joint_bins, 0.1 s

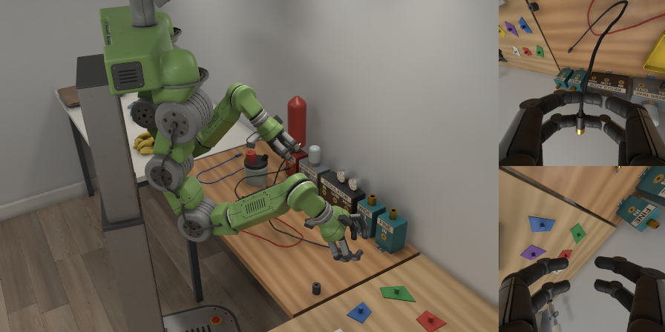R joints 33 -22 33 111 46 -101 -41, 477 -385 193, 64 -12 -76, 60 70 39, 34, tips 18 -25 131, 18 25 131, -18 25 131, -18 -25 131. L joints -30 -23 41 122 137 124 85, 430 -5 280, 56 -32 -77, -1 92 -39, 0, tips 18 8 129, 18 -6 130, -18 -12 129, -18 10 128. Torso joints 742. Base. Camera -49 -1303 1061, 22 83 -51, 96 -28 -5

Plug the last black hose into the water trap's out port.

128 128 128 128 128 128 128 68 128 128 128 128 128 128 128 128 128 128 128 128 127 125 125 131 127 125 136 1 128 128 128 128 128 128 128 128 128 128 128 128 128 128 128 128
